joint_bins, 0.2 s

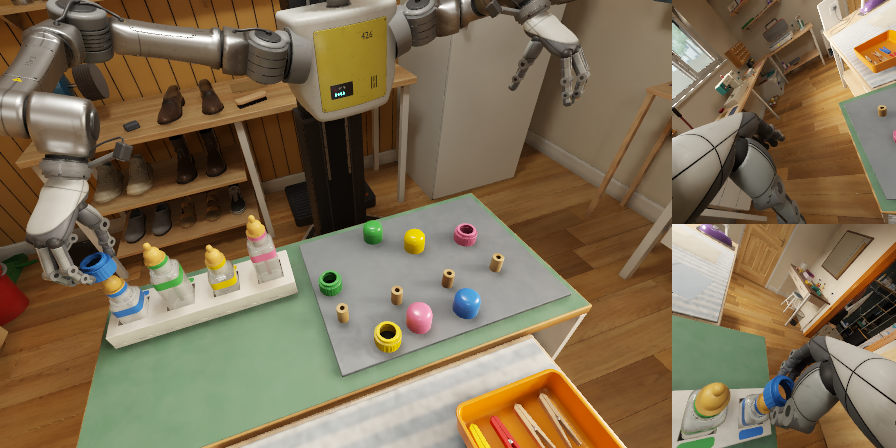R joints 75 116 -87 92 -94 50 -140, 485 -685 1017, 0 0 -100, 76 -65 0, 40, tips 14 23 134, 26 79 135, 7 80 135, -11 46 60. L joints 80 77 -57 143 72 -98 98, 530 241 1096, 0 0 -100, -96 -29 0, 104, tips 9 10 133, 25 -112 135, 7 -113 135, -11 -113 131. Torso joints 665. Base. Camera 1024 -445 1413, -70 26 -66, 42 90 -9

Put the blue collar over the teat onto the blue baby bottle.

123 125 125 130 121 122 137 63 128 128 128 128 128 128 128 128 128 128 128 128 128 128 128 128 128 128 128 255 128 128 128 128 128 128 128 128 128 128 128 128 128 128 128 128
